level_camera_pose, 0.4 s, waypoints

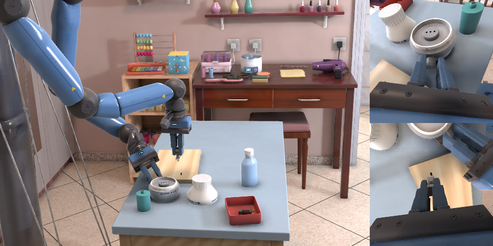R -55 718 1767, 0 100 0, -97 0 23, 12. L -132 797 1710, 46 50 -73, -88 35 -32, 23. Base. Camera 830, -1 33 94, 100 4 0
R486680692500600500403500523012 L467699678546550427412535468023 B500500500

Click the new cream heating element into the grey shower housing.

R478676671500600500439500579000 L467699677546549426412534468023 B500499500
